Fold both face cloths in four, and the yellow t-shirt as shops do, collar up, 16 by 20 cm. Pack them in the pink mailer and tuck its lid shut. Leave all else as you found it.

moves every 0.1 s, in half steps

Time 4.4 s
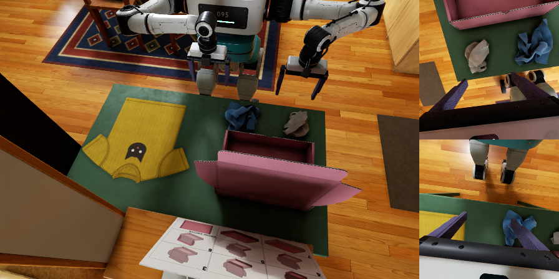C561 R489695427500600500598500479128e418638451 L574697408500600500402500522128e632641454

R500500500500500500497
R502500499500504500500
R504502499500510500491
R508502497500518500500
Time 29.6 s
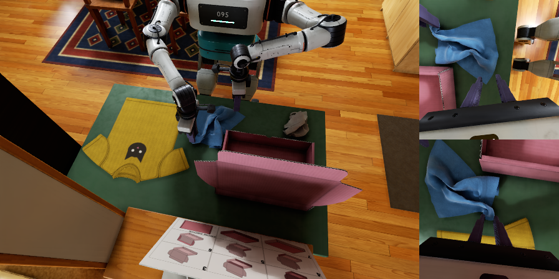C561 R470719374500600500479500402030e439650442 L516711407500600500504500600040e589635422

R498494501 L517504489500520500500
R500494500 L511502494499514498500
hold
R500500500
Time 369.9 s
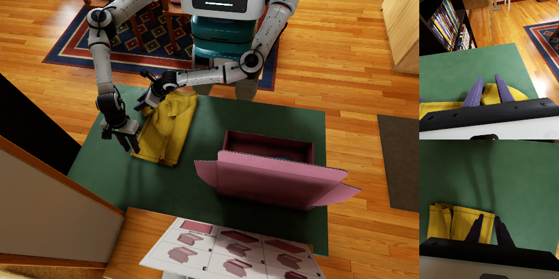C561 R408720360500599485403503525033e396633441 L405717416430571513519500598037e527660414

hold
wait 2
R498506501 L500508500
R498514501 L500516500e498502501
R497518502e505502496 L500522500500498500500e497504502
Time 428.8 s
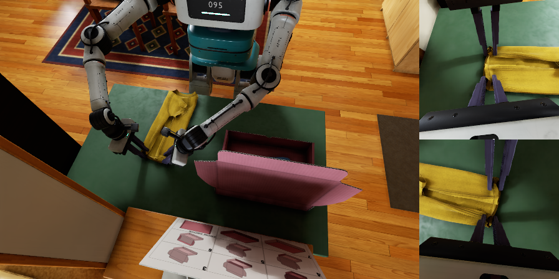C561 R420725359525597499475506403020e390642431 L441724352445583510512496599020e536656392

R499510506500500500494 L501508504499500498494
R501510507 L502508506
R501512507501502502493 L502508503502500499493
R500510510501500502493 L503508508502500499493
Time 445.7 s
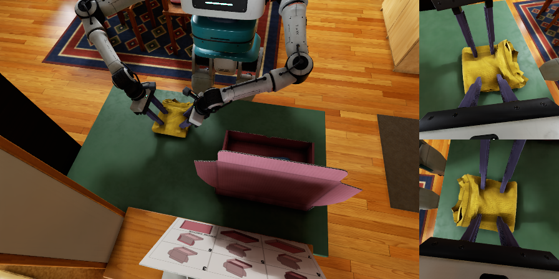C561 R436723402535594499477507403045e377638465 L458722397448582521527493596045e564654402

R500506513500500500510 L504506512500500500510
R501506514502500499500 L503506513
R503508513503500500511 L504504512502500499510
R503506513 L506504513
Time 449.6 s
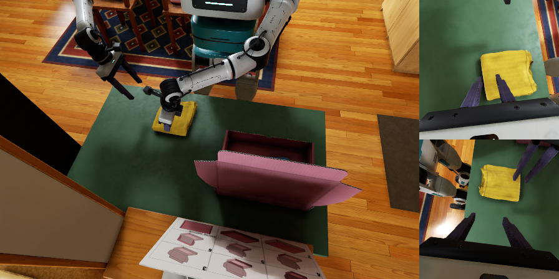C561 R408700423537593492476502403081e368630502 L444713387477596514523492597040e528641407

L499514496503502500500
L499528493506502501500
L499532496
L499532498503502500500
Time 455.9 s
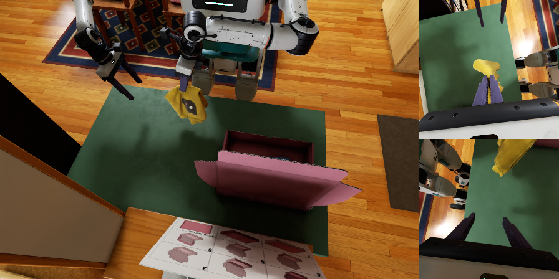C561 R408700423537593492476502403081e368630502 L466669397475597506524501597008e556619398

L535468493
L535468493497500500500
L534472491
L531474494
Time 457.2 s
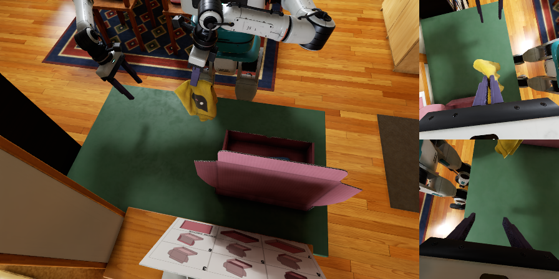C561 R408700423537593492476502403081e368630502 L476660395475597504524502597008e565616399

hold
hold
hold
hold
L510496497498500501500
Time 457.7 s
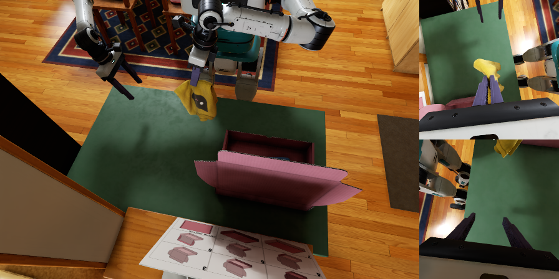C561 R408700423537593492476502403081e368630502 L476660395475597504524502597008e565616399

L519492492
R500500500 L533488484496500501500
L543486476493500501500
L547484473493500501500e543490506
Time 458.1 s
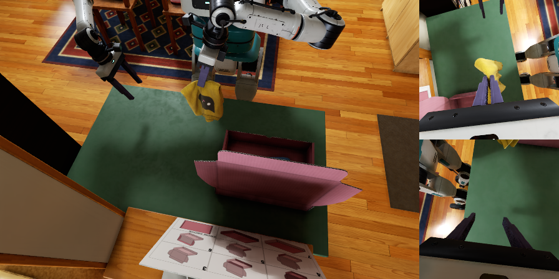C561 R408700423537593492476502403081e368630502 L484657391474596500524507597008e572616399

L547486473496500501500e542490508
L544488472496500501500
L543490471493500501500
L544492468493500501500
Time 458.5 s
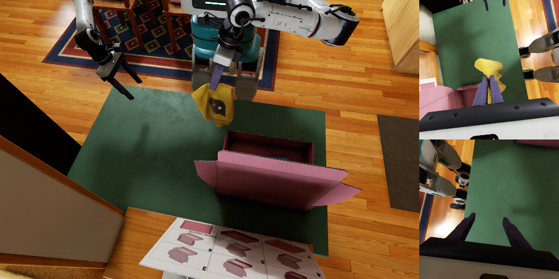C561 R408700423537593492476502403081e368630502 L494655385473596496524511596008e581615401

L544494468493500501500
L545498467493500501500
L544500465490500500500
L544500462488500502500
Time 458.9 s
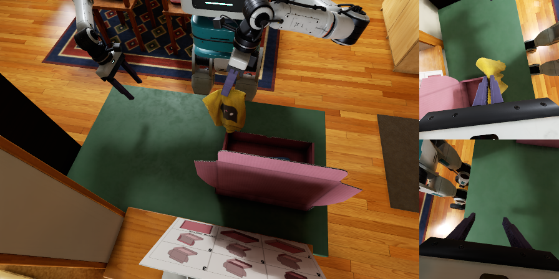C561 R408700423537593492476502403081e368630502 L504654377472595489524518595007e589616403

L546500461487500503500
L546502458487500503500
L545504457487500503500
L541502455488500502500e534504517
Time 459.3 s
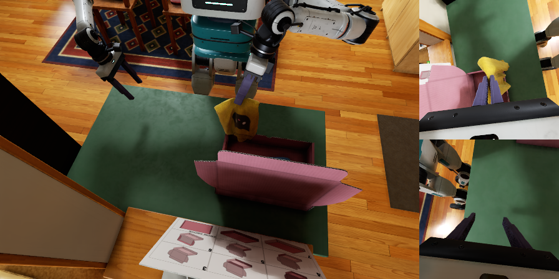C561 R408700423537593492476502403081e368630502 L514655368470593481524527593007e598619407

L536502456488500502500
L532502457487500503500
L526504456487500503500
L519506457485498504500
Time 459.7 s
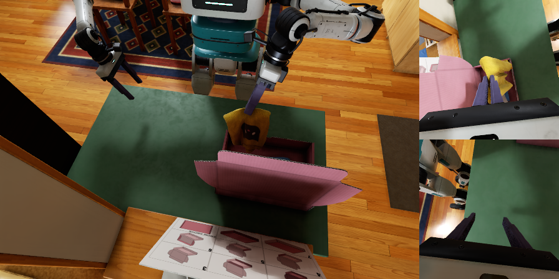C561 R408700423537593492476502403081e368630502 L520655358468590472523536590007e604620410

L512508457481500505500
L511512456477500506500
L510518454474500506500
L508524453474500506500
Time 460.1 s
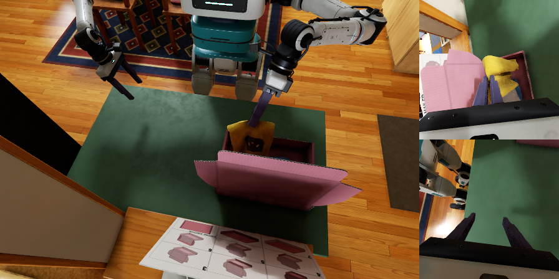C561 R408700423537593492476502403081e368630502 L522659348464583457521552582007e609624412

L504528451474500506500
L501532450474500506500
L501534450474500506500
L498534453477500506500
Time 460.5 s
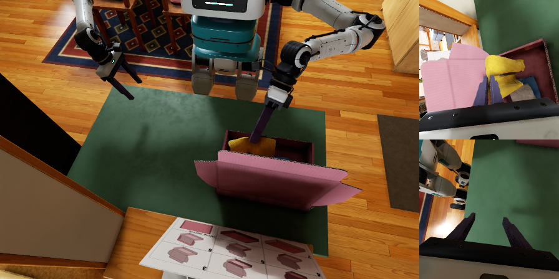C561 R408700423537593492476502403081e368630502 L523666337461572442519568571007e612631415

L498530458481498505500e502518503
L496522470485498504500e501510502
L496514482490500503500
L498506491
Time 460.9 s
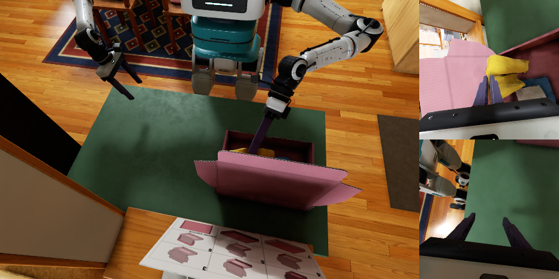C561 R408700423537593492476502403081e368630502 L522670332460565435517575564007e612634415

L500502497497500500500
hold
hold
hold
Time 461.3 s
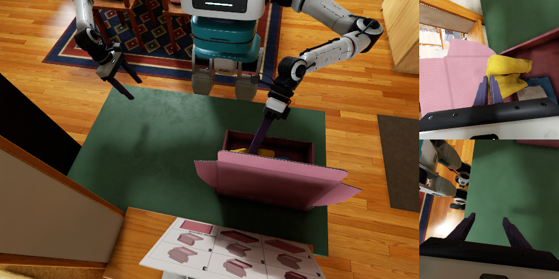C561 R408700423537593492476502403081e368630502 L522671331460564435517575564007e612634415

hold
hold
hold
hold
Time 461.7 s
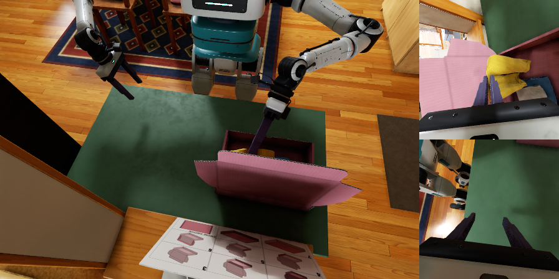C561 R408700423537593492476502403081e368630502 L522671331460564435517575564007e612634415

hold
hold
hold
hold
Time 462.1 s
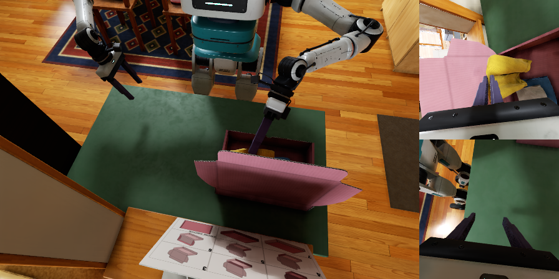C561 R408700423537593492476502403081e368630502 L522671331460564435517575564007e612634415

hold
hold
hold
hold
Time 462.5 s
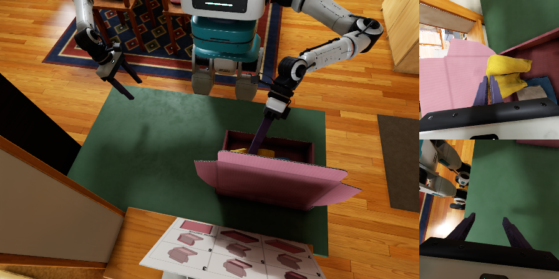C561 R408700423537593492476502403081e368630502 L522671331460564435517575564007e612634415

hold
L500498500501500502500
L501492504504498502500
L503486510508492504500
L503478520515486509500
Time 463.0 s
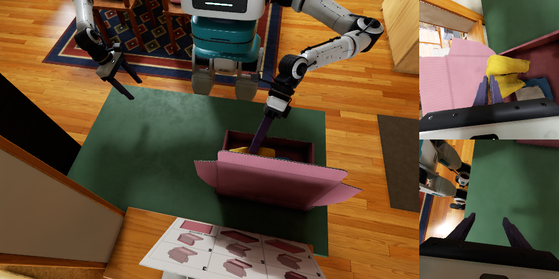C561 R408700423537593492476502403081e368630502 L522669332460566436514573567007e612633415

L506470526519482511500
L507464528522480511500
L506468526524480511500
L506470526523482510500
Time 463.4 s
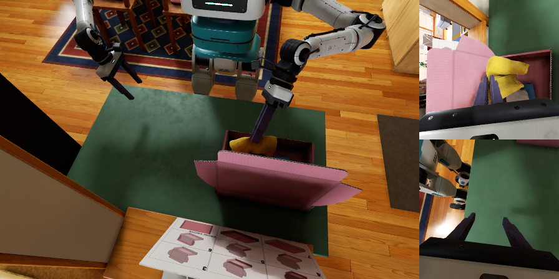C561 R408700423537593492476502403081e368630502 L524662338463572441497562578007e612630415

L506474526522482511500
L506478526522480511500
L506484526522480511500
L504488525522478511500
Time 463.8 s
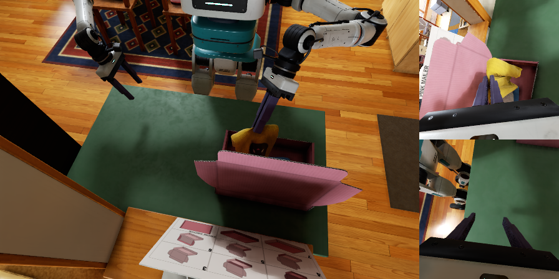C561 R408700423537593492476502403081e368630502 L525657344465578448481548586007e611627414

L506492523517476509500
L506494523515474509500
L504494525512472508500
L504496525511472507500
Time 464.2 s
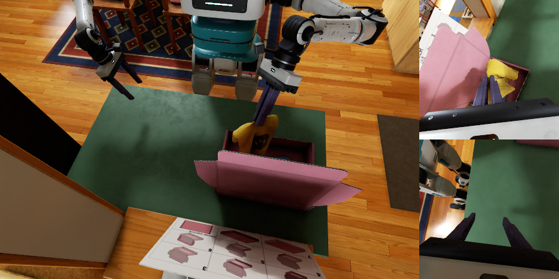C561 R408700423537593492476502403081e368630502 L526656349469581451460536585007e611626414

L505496522511472507500
L505496522512470508500
L505496522512470508500
L505496522511472507500e496484498
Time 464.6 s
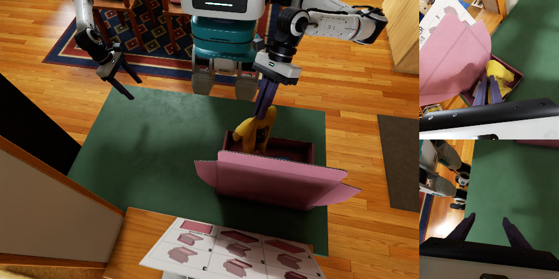C561 R408700423537593492476502403081e368630502 L527655354474583451443527577007e610625413

L505496522512472506500e495484497
L506498523513472507500
L505500522512472508500
L505498522511472507500
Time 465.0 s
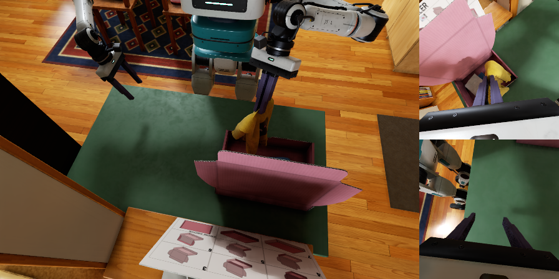C561 R408700423537593492476502403081e368630501 L528655359480587454424516563007e608622412

L505498522511472507500
L506498523512472506495
L506500523513472507500
L505500522511470507500
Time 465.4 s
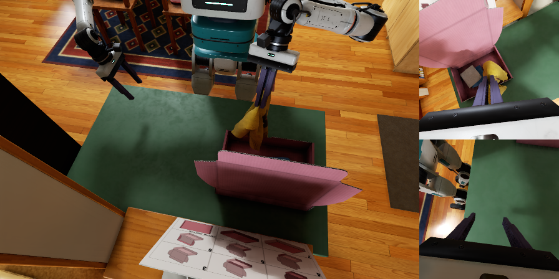C561 R408700423537593492476502403081e368630501 L529654364485590458412507546005e607621411

L505500522508472507500
L503498513505484503500
L501498504
hold
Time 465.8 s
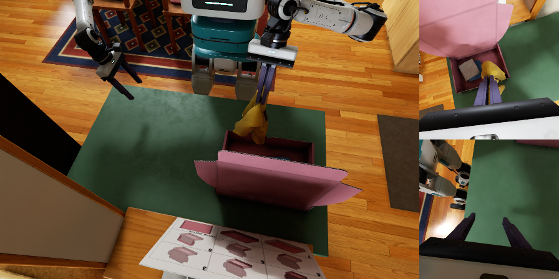C561 R408700423537593492476502403081e368630501 L530654367488591460406502534005e606621411

hold
L500500500500498500500
hold
hold
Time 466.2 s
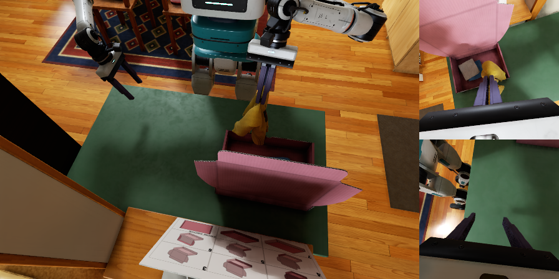C561 R408700423537593492476502403081e368630501 L530654367488591460406502534005e606620411

hold
L503500513501486502500
L506502523504474502500
L505502529504470502500
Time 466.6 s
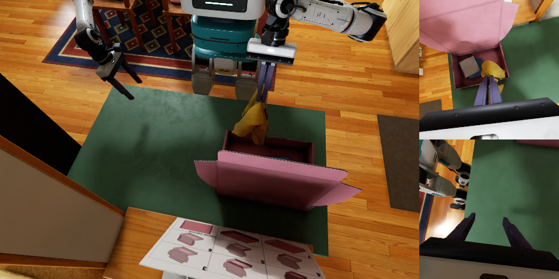C561 R408700423537593492476502403081e368630501 L531654370491591460403501525005e605620411

L506502531506468501500
L506502531507468502500e492476499
L508502529505468503500e499468506
L508504529505468503500e497468505
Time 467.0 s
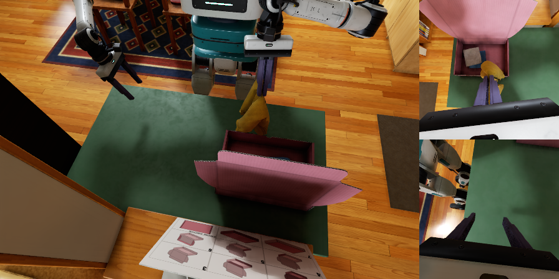C561 R408700423537593492476502403081e368630501 L532655376499592462400499501005e604616410

L506504531507468502500e495468504
L505504529506468501500e492466503
L507504528504468502500e494470505
L506506526505470503500e495470507
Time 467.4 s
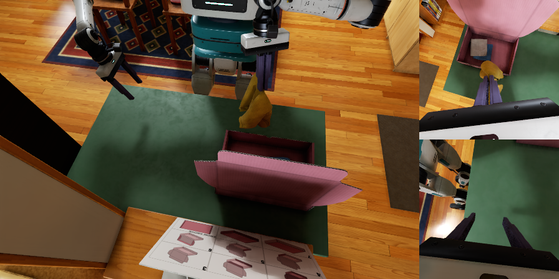C561 R408700423537593492476502403081e368630501 L533656383506594466403498476005e602609411

L506506523507470502500e492470506
L503506520507468502500e488478502
L504506518504468502500e489488499
L504506515504468502500e490484500
